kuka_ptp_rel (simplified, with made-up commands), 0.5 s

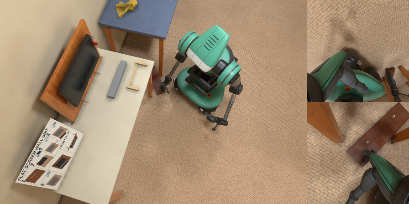R joints 18 9 -6 40 14 -18 100, 311 -269 84, 29 55 -78, -9 -80 -60, 96, tips 15 -36 107, 21 130 107, 4 130 108, -12 131 105, -31 125 83. L joints 2 14 19 80 54 -84 56, 272 264 280, -6 -96 -27, 10 -27 96, 96, tips 15 12 123, 21 -106 124, 4 -106 125, -13 -106 122, -28 -104 102. Torso joints 18. Base. Camera 1072 356 2302, -24 -27 -93, -71 71 -2

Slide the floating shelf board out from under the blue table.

R: PTP_REL {A1 -2.34, A2 0.24, A3 0.79, A4 4.51, A5 -0.99, A6 -2.18, A7 0.73}
